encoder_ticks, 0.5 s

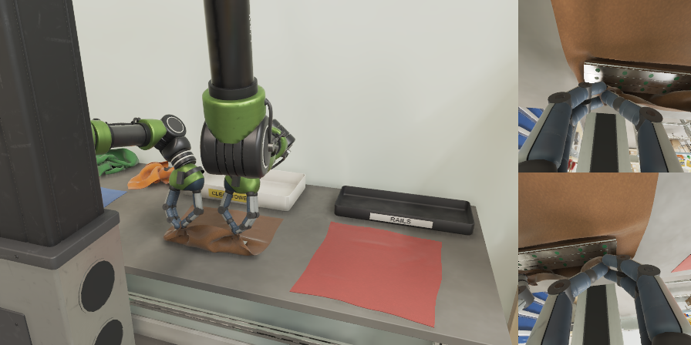R joints -6 2 79 42 -94 106, 380 -108 53, -39 0 -92, -6 -100 2, 0, tips 0 -4 141, 12 6 144, -12 4 144. L joints -17 3 76 44 -87 109, 370 36 46, -37 1 -93, -1 -100 0, 0, tips 0 4 140, 12 -6 144, -12 -7 143. Torso joints 835. Base. Camera -478 -460 566, 88 30 -37, 32 -95 0
1976,2070,2947,2525,980,3257,0,0,-4,141,12,6,144,-12,4,144,1852,2087,2911,2550,1055,3293,0,0,4,140,12,-6,144,-12,-7,143,835,0,0,2048

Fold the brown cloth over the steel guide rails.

1979,2112,2867,2528,984,3247,0,0,16,129,12,-10,136,-12,-13,135,1863,2135,2822,2560,1050,3279,0,0,-13,130,12,10,136,-12,10,135,835,0,0,2048
